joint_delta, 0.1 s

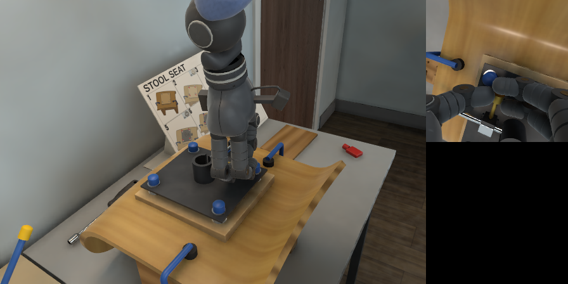R joints 0 131 -9 130 -68 27 76, 423 -587 245, -17 -11 -98, 59 79 -19, 2, tips 0 -14 159, 15 4 158, -15 16 161. Torso joints 600. Base. Camera 601 -107 625, -21 -81 -54, -95 29 -7

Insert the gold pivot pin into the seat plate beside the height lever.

R498499500499501497499498t500505497i500501500m500491496 B500500500
